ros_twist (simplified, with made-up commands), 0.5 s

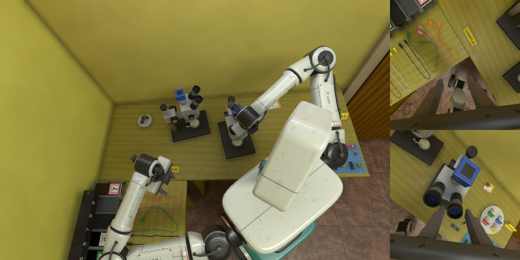R 340 -149 312, 22 -25 -94, -8 -97 24, 52. L 341 280 328, 0 0 -100, 50 -87 0, 60. Base. Camera 8 197 1240, 45 -14 -88, -56 -81 -16

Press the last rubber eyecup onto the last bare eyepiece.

right_twist: {linear: {x: -0.059, y: 0.016, z: 0.097}, angular: {x: 0.00, y: -0.02, z: 0.00}}
right_gripper: {position: 0.060}
left_twist: {linear: {x: 0.000, y: 0.000, z: 0.000}, angular: {x: 0.00, y: 0.00, z: 0.00}}
left_gripper: {position: 0.060}
cmd_vel: {linear: {x: 0.000, y: 0.000}, angular: {z: 0.000}}
